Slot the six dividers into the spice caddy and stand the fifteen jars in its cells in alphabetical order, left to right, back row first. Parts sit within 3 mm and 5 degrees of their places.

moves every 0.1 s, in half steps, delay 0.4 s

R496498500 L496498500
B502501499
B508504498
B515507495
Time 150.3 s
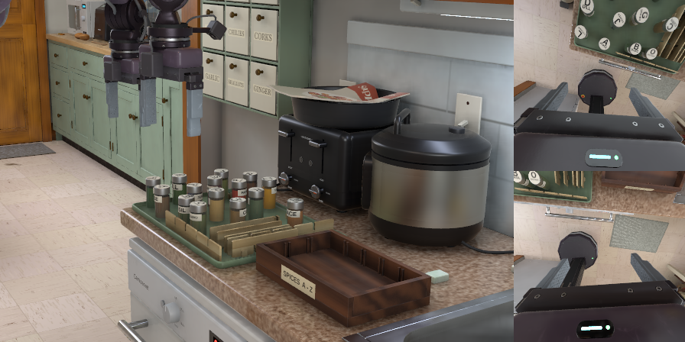C515 R468562551500600500566500425110e447478481 L437576636500600500566500425110e366492655

B522510493
B529514491
R500500504 L500502504 B535517489
B539518487
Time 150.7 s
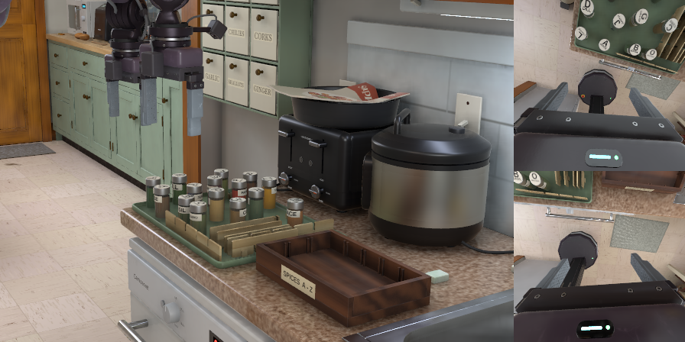C515 R469562552500600500566501425110e447478482 L438575637500600500566500425110e367492656

B542519487
B545521486
B546521485
B545521485
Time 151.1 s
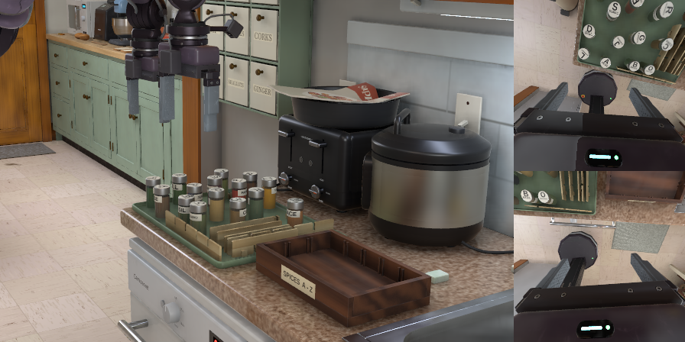C515 R476562565499600500563500422110e452477496 L449576651500600500563500422110e379492672

B544520486
B541519487
B537518488
B532515490
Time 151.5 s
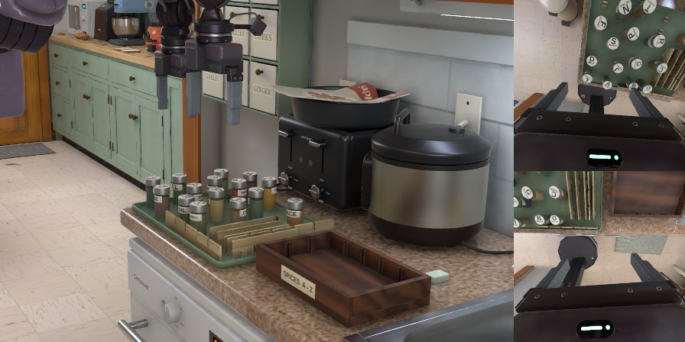C515 R486562579499600500559500420110e459478511 L462576666500600500559500420110e394492691

B526512492
B519509494
B513506496
hold
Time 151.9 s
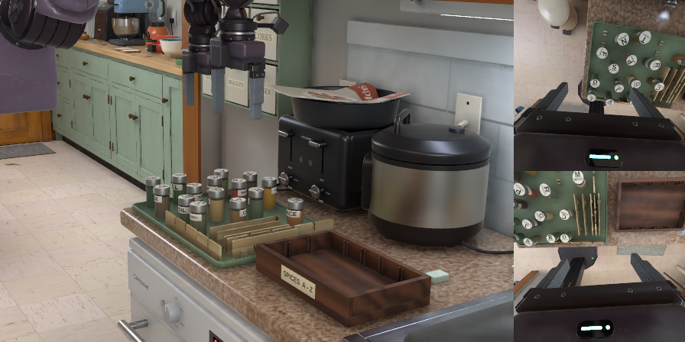C515 R495562591499600500556500417110e465478523 L474576679500600500556500417110e406492706

hold
hold
hold
hold
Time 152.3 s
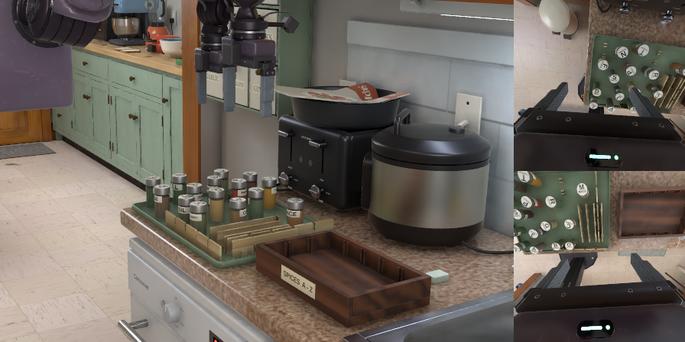C515 R498562595499600500555500417110e467478527 L479576683500600500555500417110e411492711

hold
hold
hold
hold
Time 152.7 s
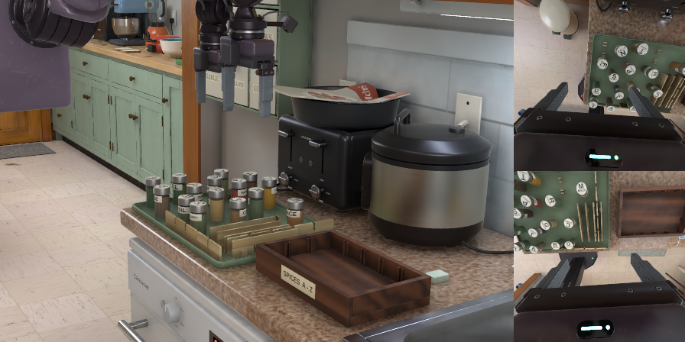C515 R497562594500600500555500417110e467478528 L478576682500600500555500417110e411492711

hold
R496490501e504488508 L496490501e503494497
R497474501e504472508 L497476501e503478497
R497458501e504460506 L497460501e504464495
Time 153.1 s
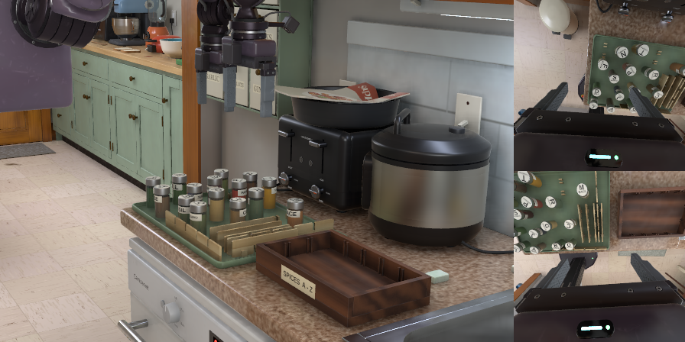C515 R498562595499600500555500417110e467478528 L479576683500600500555500417110e411492711

R496452501e502454505 L496452501e504458495
R496452501e502454507 L496452501e504458495
R496460499e504458508 L496460501e503464497
R496474499e506466506 L496474501e505474498
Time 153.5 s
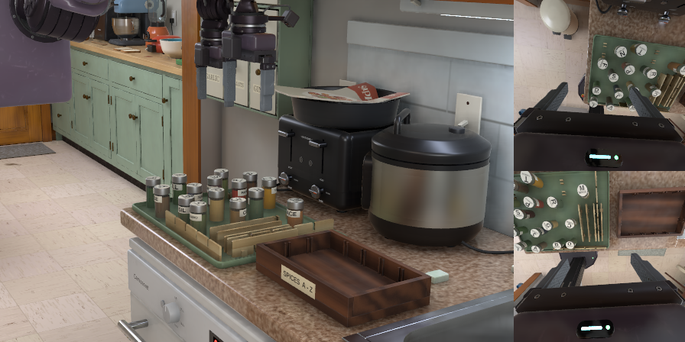C515 R498557595500600500555500417110e467473528 L479571683500600500555500417110e411487711

R496490501
hold
R497498501 L497500501
hold
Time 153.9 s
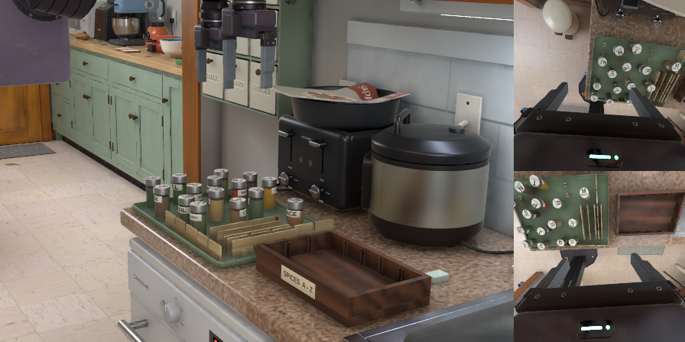C515 R498549594500600500555500417110e467466528 L478563683500600500555500417110e411480711

hold
hold
R497498497
R502498494501504498500
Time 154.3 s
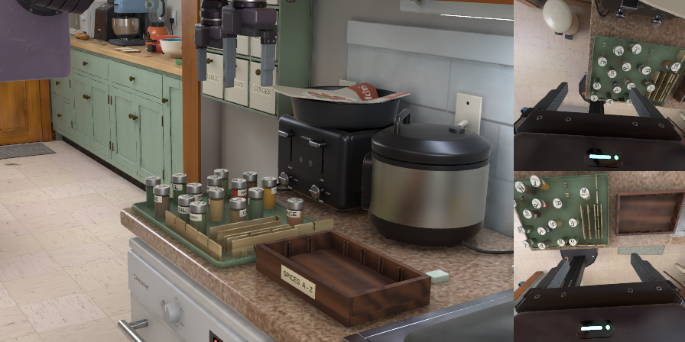C515 R498548595499600500555500417110e467464528 L479563683500600500555500417110e411479711

R508498490503506499500
R510500484504508499500e495506490
R511502481504512499500e492506486
R513502477507514498500e488510481
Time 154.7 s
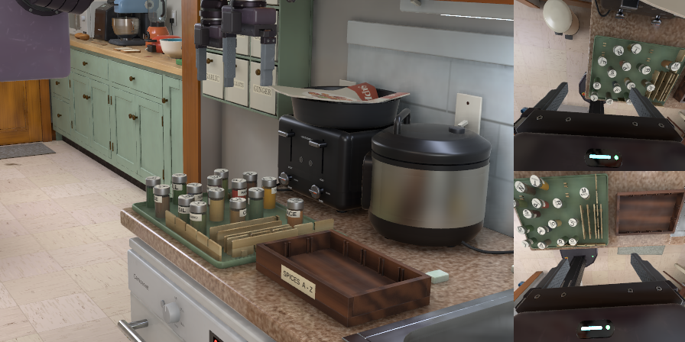C515 R498548594500600500554500416110e467464527 L478562683500600500555500417110e411479711

R516504474507514498500e489516477
R517506470506516500500e491520478
R515512469508518501500e490524475
R515516471510518502500e489530472
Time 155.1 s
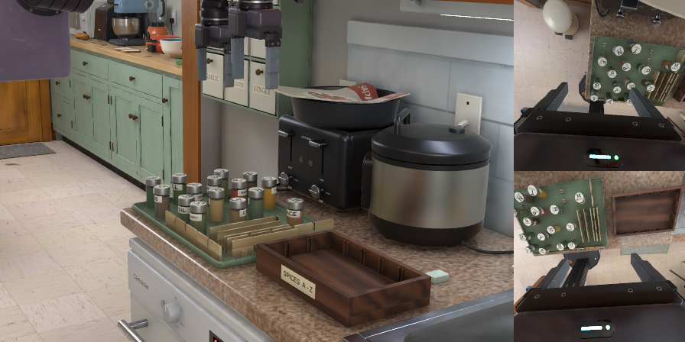C515 R501549590500600504548503412110e465466524 L479563683500600500555500417110e411479711

R514522473512518502500e491536473
R511528474512518502500
R508532479511516504500
R503538486511514506500e502548484
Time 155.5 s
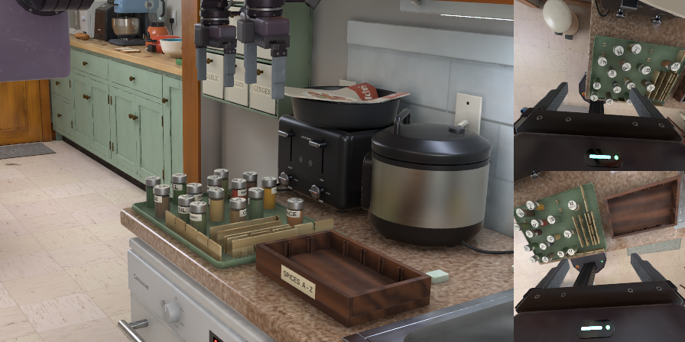C515 R506551584501599510537510407110e462472518 L479562683500600500555500417110e411479711

R499544496511512506500e505556485
R496548505511510506500e510560491
R493550514510506508500e516562497
R491552524510502508500e522566504
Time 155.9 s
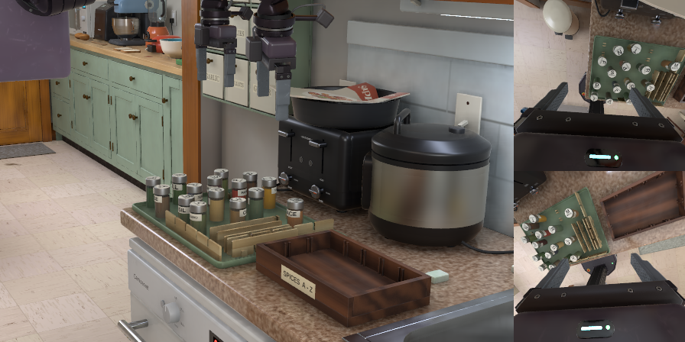C515 R509559579499598520524520405110e460481511 L479562683500600500555500417110e411479711

R490552533508500507500e528564510
R487548540506496506500e532558518
R485546546504494506500e534556523
R485546548502492505500e537552528
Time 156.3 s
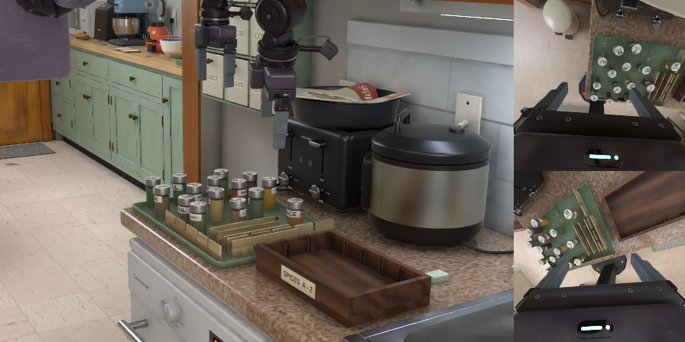C515 R509572582494595529516530406110e462496509 L478562683500600500555500417110e411479711

R485540548499490504500e540544536
R487534548496488501500e543524539
R491532543494486498500e544516544
R492528540492484497500e541510545
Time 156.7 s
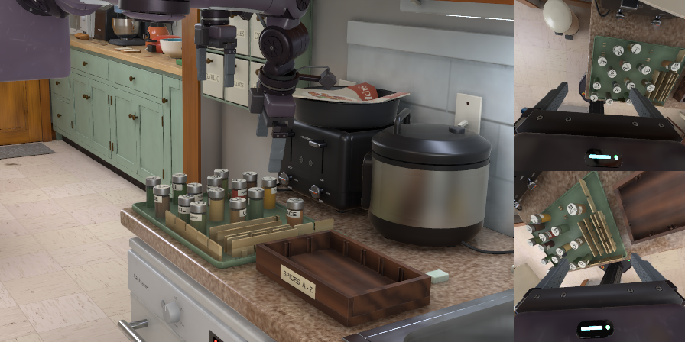C515 R507581591488594532518534408110e467505511 L479562683500600500555500417110e411479711

R494524534491484497500e540500547
R499520525488486493500e537494545
R506514519488486491500e533492544
R508510514489486490500e531490543
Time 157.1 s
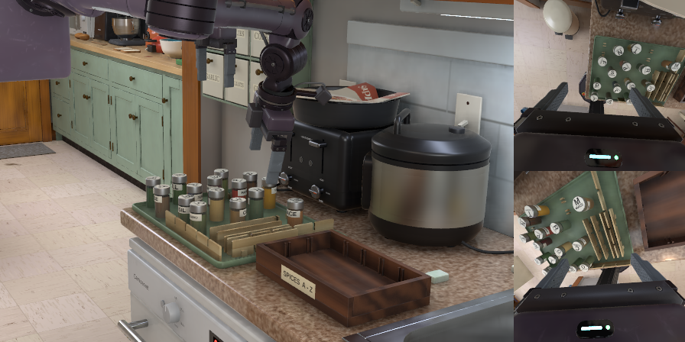C515 R505590601485595527527531409110e475511519 L479562683500600500555500417110e411479711

R510508508487488489500e526484539
R513504505487490489500e524484539
R516500502489492490500e520482533
R516500497489492490500e519482530
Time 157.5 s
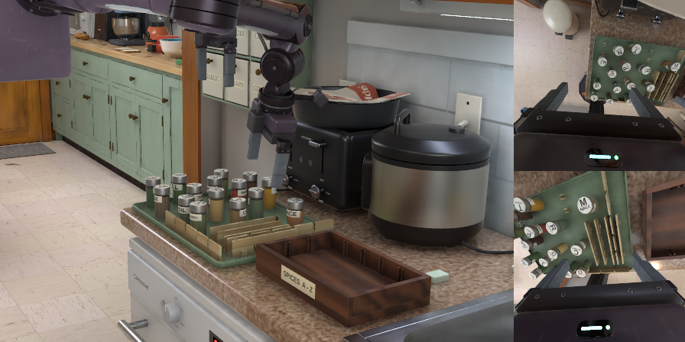C515 R506594606487598517539521410110e482510528 L479562683500600500555500417110e411479711

R516498497490492492500e516480527
R512496496492494493500e511484523
R510494495492496493500e510488521
R508496496494498494500e508492520
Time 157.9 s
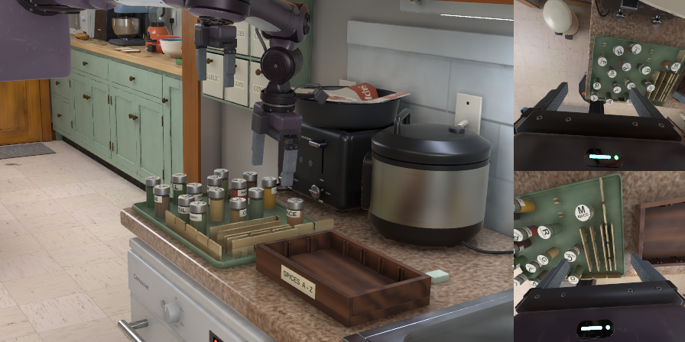C515 R510595607494600507547509412110e487506535 L479563683500600500555500417110e411479711

hold
R498498499
hold
hold
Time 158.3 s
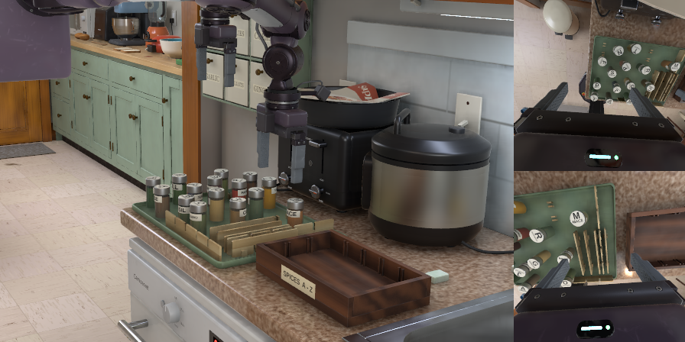C515 R514594606499600501551501414110e489502539 L479562683500600500555500417110e411479711

hold
hold
R496498501
R493496502
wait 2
R512512509500500500460 L482498519e489490507
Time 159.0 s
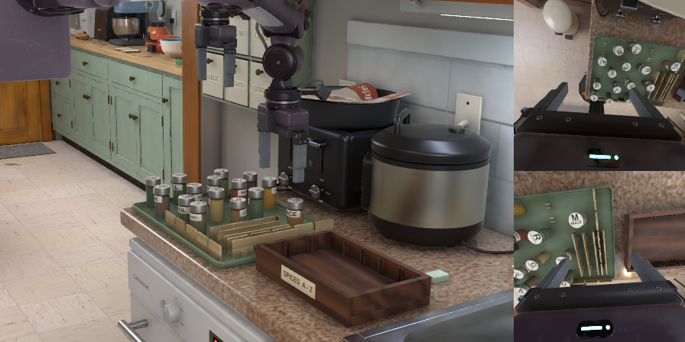C515 R514595605500600500551500414110e489502540 L479562683500600500555500417110e411479711

R527526518500500500460 L469498540e472476518
R537542526500500500460 L456500563e457468525
R540550530498500499460 L446500578e446478536
R527548520498500499460 L439498584e440492542
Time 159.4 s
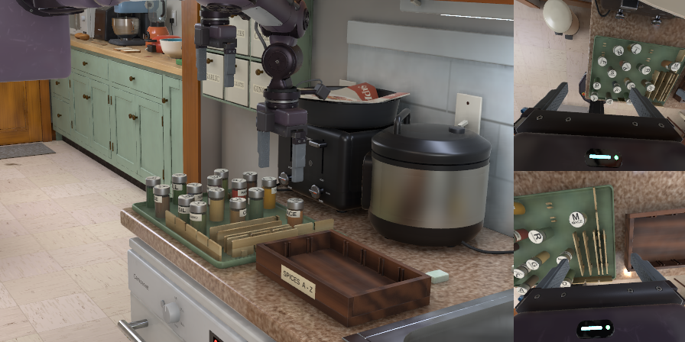C515 R514595606500600500551500414110e489502540 L478562683500600500555500417110e411479711

R511540510501500498460 L437498586e438498541
R502522501501500498460 L436498583e439502538
R499504497501500498468 L439498580e442504532
L441498579e445504527
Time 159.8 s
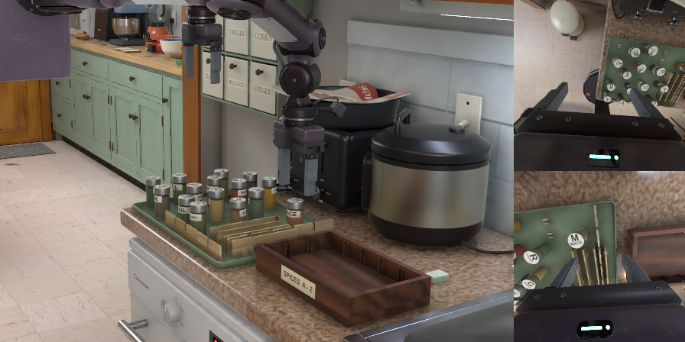C515 R523605611499600499551500414072e493505550 L469562698500600500555500417110e401473718

L447500576e452504521
L458500561
L470500540
L484498520
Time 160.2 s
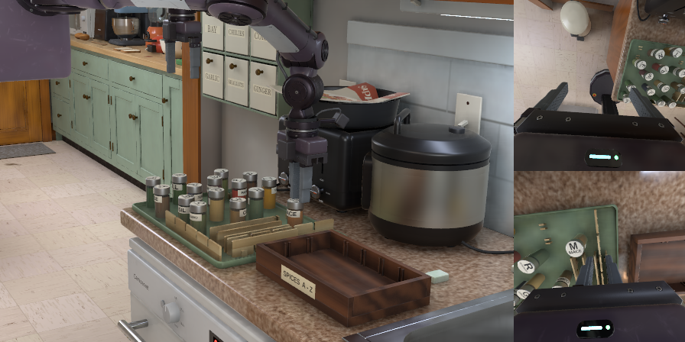C515 R524609612500600500551500414018e493507553 L455562717500600500555500417110e385473727

hold
hold
hold
hold
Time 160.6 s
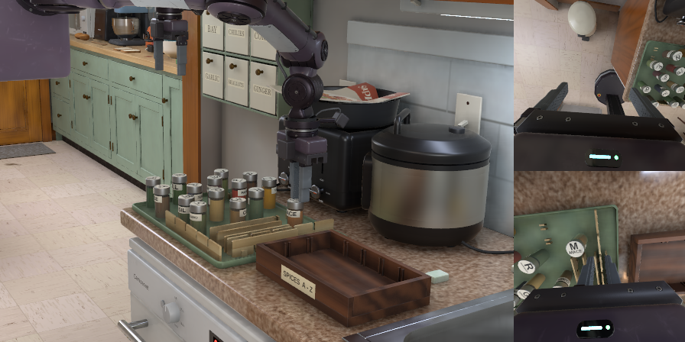C515 R524609612500600500551500414018e493507553 L447563729500600500555500417110e375474731

hold
L494498500
hold
hold
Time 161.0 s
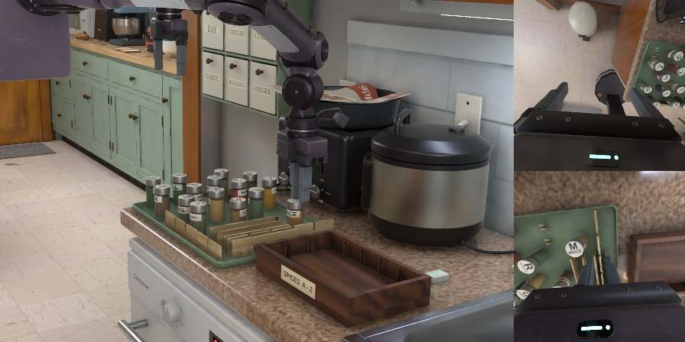C515 R524609612500600500551500414018e493507553 L448562729500600500555500417110e375474731

hold
R496522499500498500500
R496546501
R496562499500498500500
R498564499
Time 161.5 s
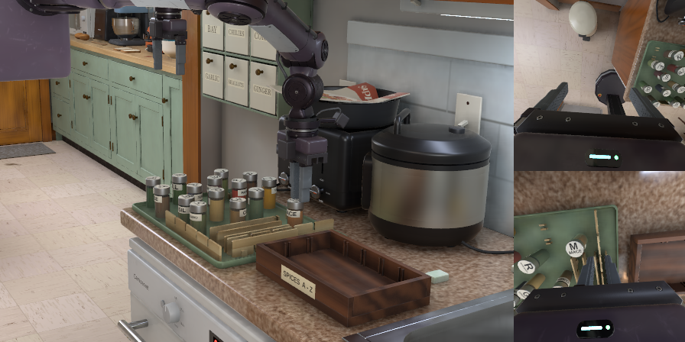C515 R524609612500600500551500414018e493507553 L447562729500600500555500417110e375474731

R498552499
R497534501
R496516499
hold
